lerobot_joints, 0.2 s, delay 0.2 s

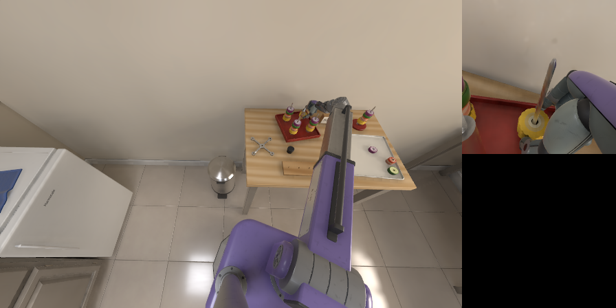R joints 6 82 288 40 -58 -27, 886 48 58, -12 42 -90, 96 26 0, 21, tips 15 18 122, 15 74 123, 7 33 76, -8 29 69, -17 30 61. Torso joints 706. Base. Camera 21 196 810, 49 19 -85, 36 -93 0
{"j1.pos": 6.0, "j2.pos": 81.5, "j3.pos": 287.8, "j4.pos": 40.1, "j5.pos": -57.9, "j6.pos": -27.3, "grip.pos": 22, "thumb_x.pos": 15.3, "thumb_y.pos": 17.9, "thumb_z.pos": 122.5, "index_x.pos": 15.0, "index_y.pos": 73.7, "index_z.pos": 123.3, "middle_x.pos": 6.6, "middle_y.pos": 33.3, "middle_z.pos": 75.9, "ring_x.pos": -7.6, "ring_y.pos": 29.1, "ring_z.pos": 68.9, "little_x.pos": -16.8, "little_y.pos": 30.4, "little_z.pos": 61.2, "t1.pos": 705.7, "forward.pos": 0.0, "left.pos": 0.0, "turn_left.pos": 0.0}

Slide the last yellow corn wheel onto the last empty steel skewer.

{"j1.pos": 7.3, "j2.pos": 83.5, "j3.pos": 282.9, "j4.pos": 39.9, "j5.pos": -59.5, "j6.pos": -26.5, "grip.pos": 25, "thumb_x.pos": 15.2, "thumb_y.pos": 15.2, "thumb_z.pos": 122.5, "index_x.pos": 15.2, "index_y.pos": 76.6, "index_z.pos": 123.3, "middle_x.pos": 6.5, "middle_y.pos": 33.0, "middle_z.pos": 76.5, "ring_x.pos": -7.7, "ring_y.pos": 29.1, "ring_z.pos": 68.9, "little_x.pos": -17.4, "little_y.pos": 30.4, "little_z.pos": 60.7, "t1.pos": 705.7, "forward.pos": 0.0, "left.pos": 0.0, "turn_left.pos": 0.0}
